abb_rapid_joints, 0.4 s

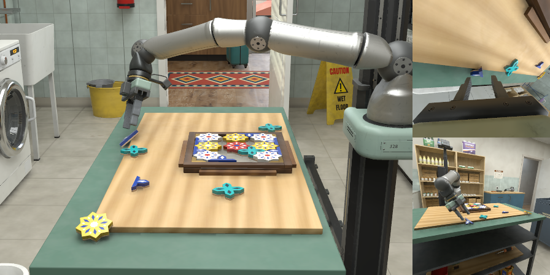R joints 95 74 -25 35 60 79 125, 7 -744 58, 54 -14 -83, 77 50 41, 46. Torso joints 510. Camera 1588 -478 529, -95 -3 -31, -3 100 -1
MoveAbsJ [94.9,74.3,-25.3,34.9,59.5,79.3,124.7], vmax, fine, tool0;
g_MoveTo 45.6;
Set_torso [510.3];

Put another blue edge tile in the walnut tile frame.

MoveAbsJ [93.9,73.6,-25.6,40.1,65.5,75.1,120.7], vmax, fine, tool0;
